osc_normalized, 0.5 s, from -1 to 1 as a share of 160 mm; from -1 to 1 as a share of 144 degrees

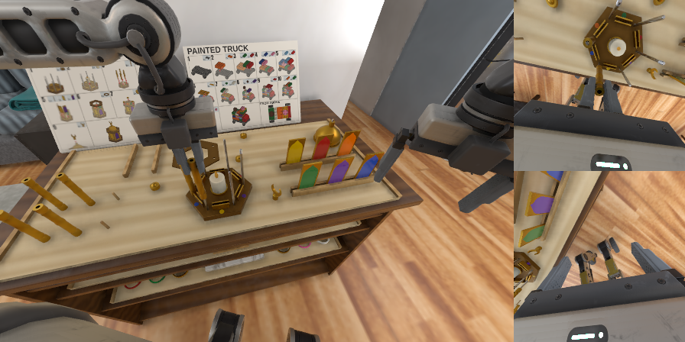R 359 -203 194, 0 0 -100, -31 -95 0, 110. L 342 187 180, 0 0 -100, 42 -91 0, 16. Base. Head 12 46. Camera 119 17 428, 68 14 -72, 21 -98 0

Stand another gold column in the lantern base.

[0.000, 0.000, 0.000, 0.000, 0.000, 0.000, -1.00, -0.004, -0.002, -0.302, 0.000, 0.000, 0.000, 0.83, 0.000, 0.000, 0.000, 0.000, 0.000]
